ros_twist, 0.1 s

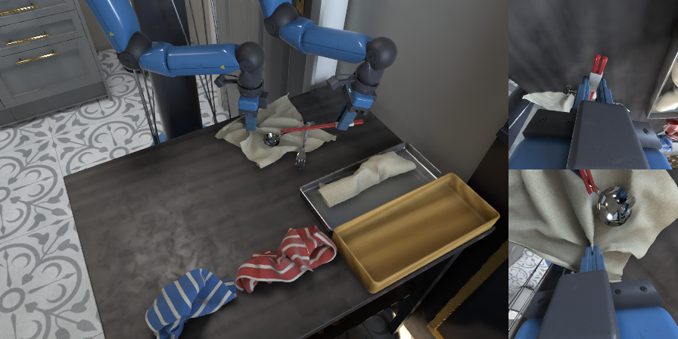R 361 85 22, 0 0 -100, 79 -61 0, 2. L 496 299 51, -10 -23 -97, 91 -41 0, 16. Base. Camera 1104 -284 790, -58 30 -76, 46 89 -1

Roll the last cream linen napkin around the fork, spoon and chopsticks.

right_twist: {linear: {x: 0.000, y: 0.000, z: 0.000}, angular: {x: 0.00, y: 0.00, z: 0.00}}
right_gripper: {position: 0.004}
left_twist: {linear: {x: 0.091, y: 0.025, z: 0.019}, angular: {x: -0.12, y: 0.04, z: 0.49}}
left_gripper: {position: 0.010}
cmd_vel: {linear: {x: 0.000, y: 0.000}, angular: {z: 0.00}}
